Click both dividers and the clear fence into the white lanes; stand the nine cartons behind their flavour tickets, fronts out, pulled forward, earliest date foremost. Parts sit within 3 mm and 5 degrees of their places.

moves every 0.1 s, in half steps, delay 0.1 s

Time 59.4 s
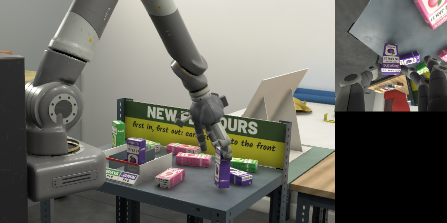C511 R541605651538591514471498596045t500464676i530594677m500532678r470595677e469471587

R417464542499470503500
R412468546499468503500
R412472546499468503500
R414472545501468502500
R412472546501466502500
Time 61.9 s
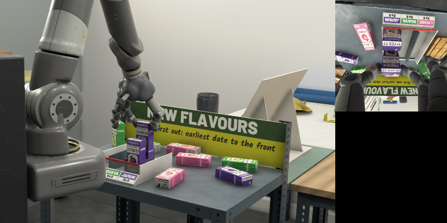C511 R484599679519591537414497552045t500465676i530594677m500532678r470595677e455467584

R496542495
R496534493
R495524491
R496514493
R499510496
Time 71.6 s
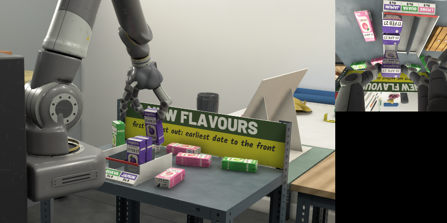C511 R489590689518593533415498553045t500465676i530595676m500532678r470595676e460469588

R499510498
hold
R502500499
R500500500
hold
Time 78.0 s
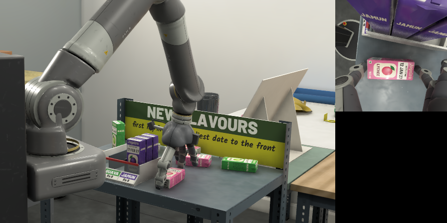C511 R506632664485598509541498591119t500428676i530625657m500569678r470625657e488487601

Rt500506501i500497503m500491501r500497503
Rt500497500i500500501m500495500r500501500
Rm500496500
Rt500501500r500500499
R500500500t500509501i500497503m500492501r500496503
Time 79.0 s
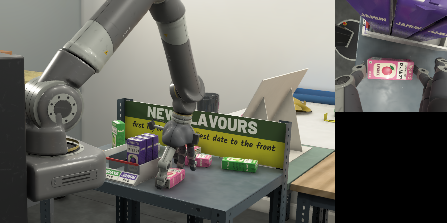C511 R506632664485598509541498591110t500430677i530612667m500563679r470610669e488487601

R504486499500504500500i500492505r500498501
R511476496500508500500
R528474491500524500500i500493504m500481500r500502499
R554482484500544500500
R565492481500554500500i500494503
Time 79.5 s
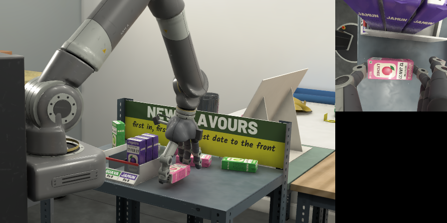C511 R512627662487599512558498582110t500431676i530603673m500564679r470605672e487485599

R563500481500552500500
R548508486500540500500i500496502
R530516490502524499500i500496502
R515518495502512499500
R506514498
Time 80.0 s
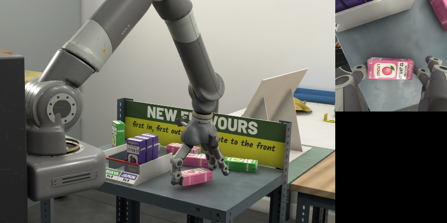C511 R524630659491598516581498559109t500431676i530597676m500564679r470607671e490487598

R500508500
R498506501499500498500
hold
R499500498
hold
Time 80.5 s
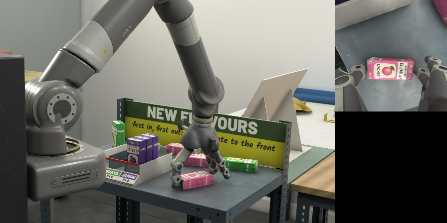C511 R524632659492598515581497558110t500431676i530596676m500563679r470607671e490487599

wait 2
R500500500t500506501m500490500
R500502500t500501500m500500501r500501500
Rt500499500m500502500
Rt500498500m500503500
R500498500t500497500m500502500
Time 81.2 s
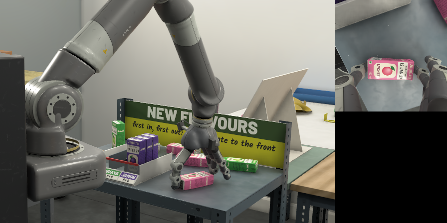C511 R524632659492598516581497558115t500429676i530596676m500567679r470607671e490488599

Rr500499501
R500494500t500498500m500501500r500498502
R500486500i500505497m500503500r500503498
R500472500i500516491m500505500r500510493
R500460500500498500500t500499500i500520488r500510493
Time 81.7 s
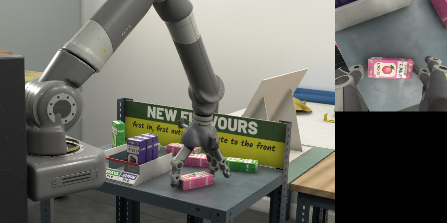C511 R524629659492598516581497558121t500426676i530601673m500570679r470609669e489486598

R503446501504480492500t500499500i500516490r500510493
R505440503506466485500t500499500i500513490r500507494
R503460503503474491500t500499500i500510492m500501499
Rr500508493
R501502502500500500500i500504496r500509492
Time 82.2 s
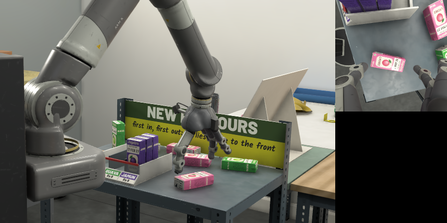C511 R525618660496598517569490572125t500425676i530624658m500573678r470619662e483480593

hold
Ri500501499r500504496
Ri500505496
Ri500505496r500502498
R503498501502484493500t500508500m500491500
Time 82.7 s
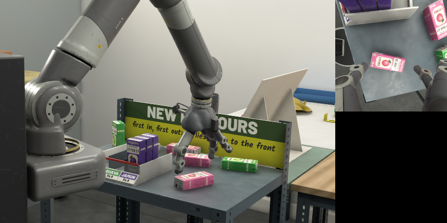C511 R525618660496598517569490572125t500425676i530625657m500573678r470621660e483480593

R506494504504454480500t500512500m500487500r500503497
R509496508505434471500m500487500r500503497
R509502510504430467500t500508500i500501499m500487500
R509506508501430466500t500505500i500501499m500494500
R509508508499432466500t500505500m500494500
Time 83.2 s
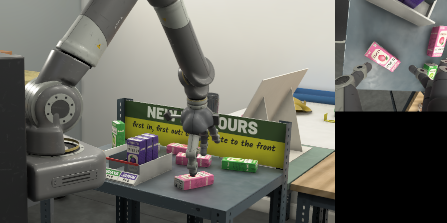C511 R527618662511597522515476596097t500436676i530623658m500556678r470621660e482478591

R509512508497432465500t500507500m500496500
R509514508494434464500t500505500m500499500
R509510508493440466500t500501500i500501499m500493500r500503497
R506508506492450471500t500501500i500502498m500498500r500504496
R506506504492462477500t500503500m500499500
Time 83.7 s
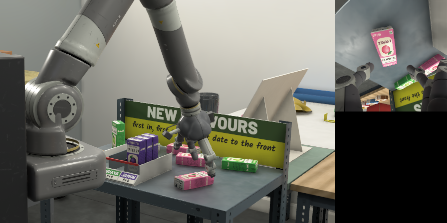C511 R530621664525593528451487586087t500441676i530622659m500551678r470620661e479478595

R503504503494474483500t500504500
R503502503497486491500t500501500i500502498m500498500r500504496
R501500502499494496500t500505500i500499500m500491500r500502498
Rt500502500i500503497m500501500r500505496
Ri500505496m500503500
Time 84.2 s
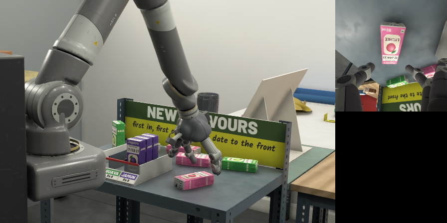C511 R531622665529591529439494579079t500445676i530619662m500547678r470619662e476478598

Ri500505496r500505496
R499506498t500508500i500504496m500489500r500503497
R501516497t500512500m500488500r500502498
R501526497500498500500t500512500m500488500
R500534500t500512500m500488500
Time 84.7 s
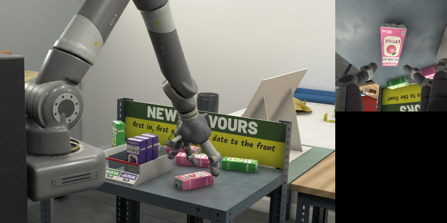C511 R531625664529591529439494579064t500454676i530621660m500541678r470624657e476480601

R500534500t500512500m500488500
R500526500t500512500m500489500
R499516498t500506500m500495500
R499510498t500501499i500504497m500496499r500499501
R500508500t500502498i500499500m500491497r500494505
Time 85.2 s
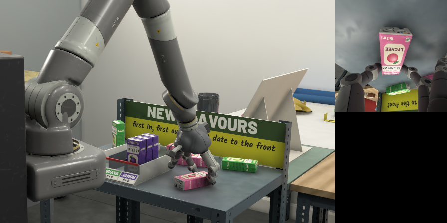C511 R531631664529591529438494579048t500463676i530622660m500533679r470624657e477483607

Rt500503499i500496503r500493506
Rt500506499i500492506m500490498r500493506
Ri500492506r500492506
Ri500492506r500492506
Ri500492505m500491498r500492506
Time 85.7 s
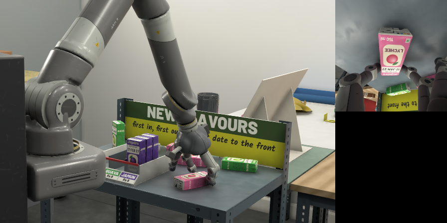C511 R531631664529591529439494579046t500462676i530613666m500532678r470614666e476483607

Ri500492505r500492505
Ri500493504
Ri500493504r500497502
Ri500494503r500496502
hold
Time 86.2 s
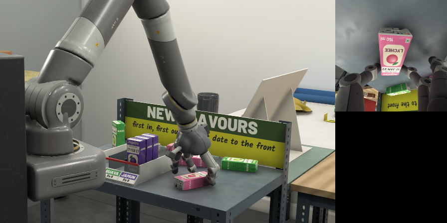C511 R531631664529591529438494579046t500463676i530602673m500532678r470606671e476483607

Rr500498501
R500498500r500497501
R499494498497500503500
R497486499494500506500
R497472499492500509500r500498501
R496460495490500514500
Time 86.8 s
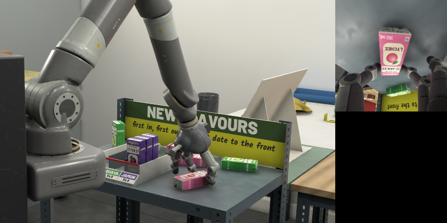C511 R530628664525593526439495579047t500462676i530600674m500532678r470600673e481482601

R491450490483500520500e531492439
R485442488480500523500e518494454
R477444489478500524500e515496468
R477452487478500524500e511500482
R476462485480502523500
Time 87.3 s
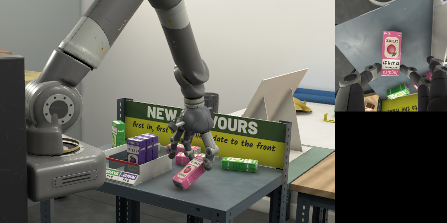C511 R525615660506599508440497580046t500462676i530600674m500532678r470599674e486480589

R478470484483502520500
R483478487488500515500
R489486493493500511500
R495494497
hold
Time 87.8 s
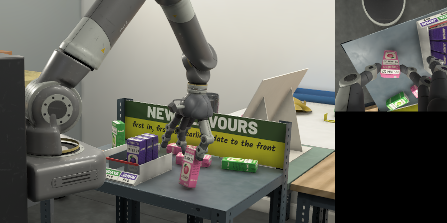C511 R521609657494600499440497580046t500462676i530600674m500532678r470599674e487481589

R498500501498500501500
R500500500
hold
hold
R499492498
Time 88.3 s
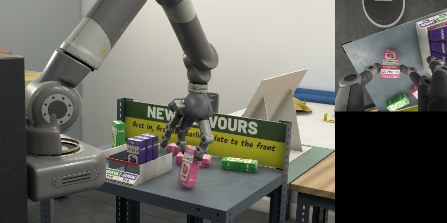C511 R521610657494600498440497580046t500462676i530600674m500532678r470599674e487481589

R500484500t500509498i500501500m500486496r500502499
R500466500t500514497i500499500m500479494r500501500
R500448500i500497501r500498501
R500422500i500496502r500496502
R498402501i500497502
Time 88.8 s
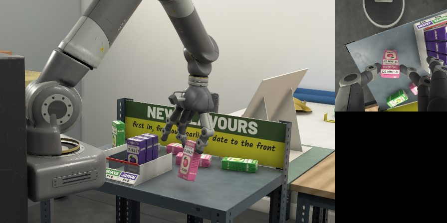C511 R521601657494600499440497580045t500463676i530598674m500531678r470599674e482477586

R492394503500500500500i500497502r500497501
R484398508501498497500
R454424521507492496500
R425452535510488492500
R408476541511486490500
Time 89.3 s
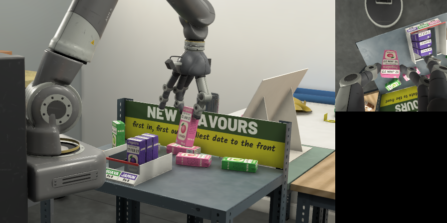C511 R514576661497600503437496578045t500463676i530595676m500531678r470595676e467469580

R401490545513486489500
R401498545516486491500
R403498545515484489500
R401498545515484489500
R401498545513486489500
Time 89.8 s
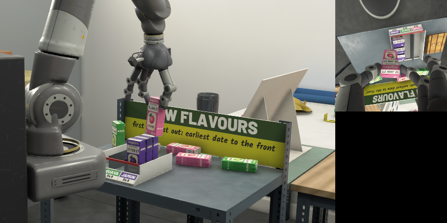C511 R487574674507599516426494567045t500463676i530595676m500531678r470595676e452465578

R402496543513486487500
R401498545515484487500
R403504545515484487500
R408518541513486487500
R436544530508490491500
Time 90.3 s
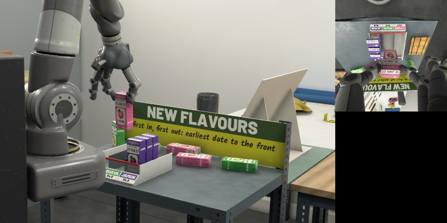C511 R460575687516594529417497556045t500463676i530595676m500531678r470595676e446464580

R466566518505494496500
R489564506
R500548500
R501532497
R501522497
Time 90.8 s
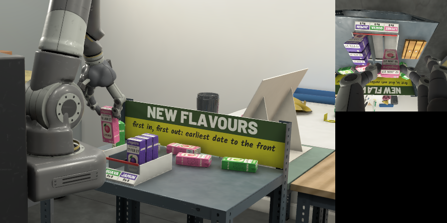C511 R453590690517593532415498553045t500463676i530595676m500531678r470595676e451467589

R501512497
R501506497
hold
R500500500
hold
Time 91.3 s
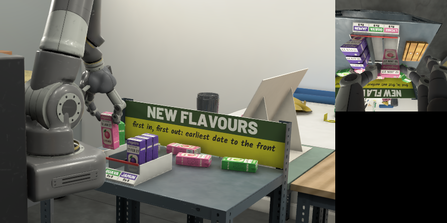C511 R453593690517593533415497553045t500463676i530595676m500531678r470595676e451468590

hold
R499500496496500501500
R496504495492500503500
R495510491486500509500
R492518488483500512500
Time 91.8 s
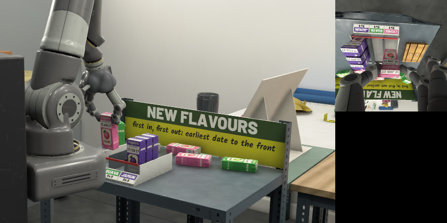C511 R453593689516595529415498553045t500463676i530595676m500531678r470595676e454469592

R495530491488498508500
R496542493495498504500
R494540494498500501500e519514525
R496534493e513510521
R497526492e504506513
